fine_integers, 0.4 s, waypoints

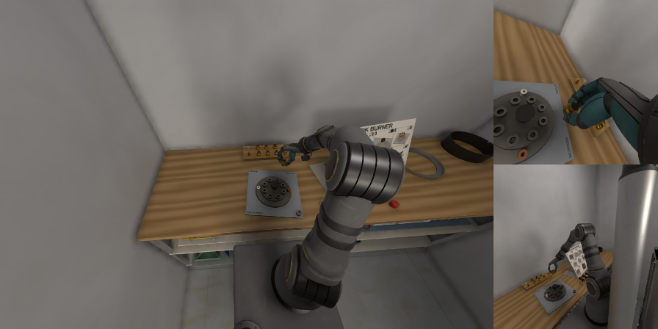R 476 -45 153, -11 14 -98, 79 61 0, 16, tips 13 25 104, 20 54 105, 5 54 105. Base. Camera 17 153 693, 65 -5 -76, -7 -100 0
47602,-4497,15321,-13160,-26710,-1175,1606,1269,2520,10392,2013,5405,10509,456,5369,10491,0,0,0

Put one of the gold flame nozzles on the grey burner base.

37921,-1729,11066,-5522,-28962,-556,181,1365,3753,10002,1903,4699,10313,451,4792,10286,48,46,0
